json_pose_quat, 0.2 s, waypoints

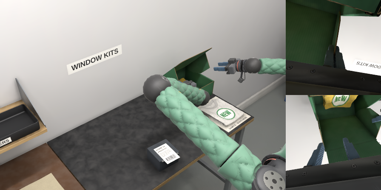R 781 -358 243, 90 25 -35, -27 96 -3, 50. L 891 -115 185, 100 1 0, -1 100 0, 2. Base. Camera -202 983 1223, 63 -50 -59, -63 -78 -2
{"right": {"position": [0.781, -0.358, 0.243], "rotation": [0.567, -0.120, 0.812, 0.067], "gripper": 0.050}, "left": {"position": [0.891, -0.115, 0.185], "rotation": [0.706, -0.007, 0.708, 0.003], "gripper": 0.002}, "base": [0.000, 0.000, 0.000]}

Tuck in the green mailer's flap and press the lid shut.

{"right": {"position": [0.773, -0.349, 0.266], "rotation": [0.509, -0.163, 0.840, 0.090], "gripper": 0.051}, "left": {"position": [0.891, -0.116, 0.184], "rotation": [0.704, -0.007, 0.710, 0.002], "gripper": 0.000}}
